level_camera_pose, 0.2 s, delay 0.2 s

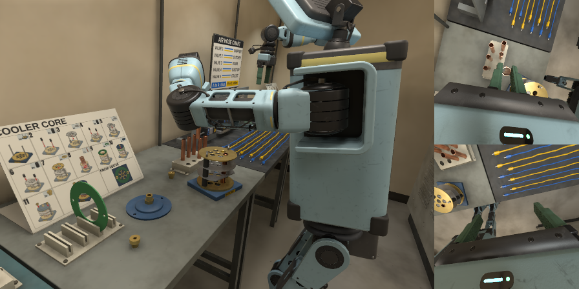R 226 88 1239, 0 100 0, 46 0 89, 110. L -55 208 1063, 20 87 45, 91 0 -41, 17. Base. Camera 493, 3 32 95, 100 -9 0
R556522560500600500546500589110 L486552516520587545591500459017 B500500500

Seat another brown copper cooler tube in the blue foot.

L497546496527587542584499447009
